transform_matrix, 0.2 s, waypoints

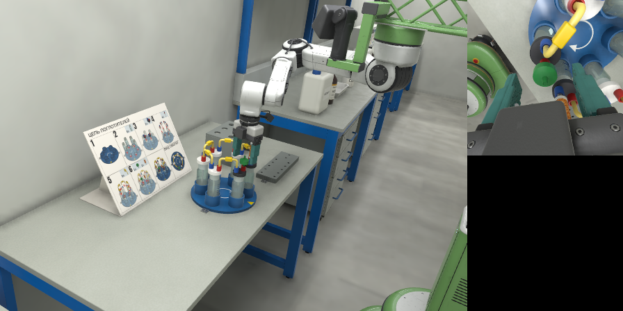R 677 249 1001, 0 0 -100, 98 -18 0, 68. Base. Camera 80 1342 1583, 46 -78 -42, -83 -54 10
matrix: 0.181 0.983 0.004 0.677 0.983 -0.181 0.001 0.249 0.002 0.004 -1.000 1.001; gripper: 0.068
base: 0.000 0.000 0.000

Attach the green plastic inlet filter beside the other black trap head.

matrix: 0.230 0.973 0.004 0.678 0.973 -0.230 0.000 0.234 0.001 0.003 -1.000 1.042; gripper: 0.094
